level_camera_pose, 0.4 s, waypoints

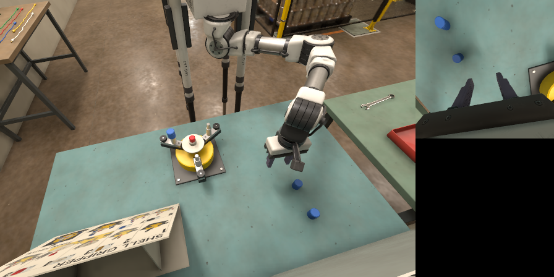R 202 547 298, 0 100 0, -99 0 -16, 51. Base. Camera 679, -4 81 59, 100 5 0
R550637325500600500401500484051 B500500500

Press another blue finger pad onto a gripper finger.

R573654317501600500404501474051
